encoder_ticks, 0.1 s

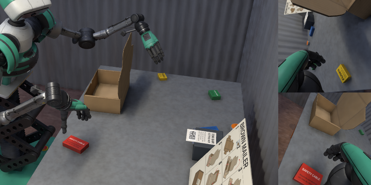R joints 40 59 5 97 96 -103 -53, 479 -369 892, 0 1 -100, 31 95 1, 85, tips 15 -3 125, 21 96 126, 4 96 125, -13 97 122, -28 98 106. L joints 67 34 -17 79 61 -81 -68, 700 283 893, 47 17 -86, -34 94 1, 85, tips 14 4 124, 21 -96 125, 4 -97 126, -13 -97 122, -28 -98 106. Torso joints 140. Base. Camera 899 -1416 1727, -14 84 -53, 98 18 4
2504,2714,2105,3157,3145,872,1447,85,15,-3,125,21,96,126,4,96,125,-13,97,122,-28,98,106,2809,2429,1859,2944,2741,1132,1276,85,14,4,124,21,-96,125,4,-97,126,-13,-97,122,-28,-98,106,140,0,0,2048

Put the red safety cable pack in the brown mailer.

2501,2713,2104,3155,3144,873,1445,85,15,-4,124,21,96,126,4,97,125,-13,98,122,-27,98,105,2807,2428,1858,2942,2740,1134,1274,85,15,4,124,21,-96,125,4,-97,126,-13,-97,122,-28,-98,106,140,0,0,2048
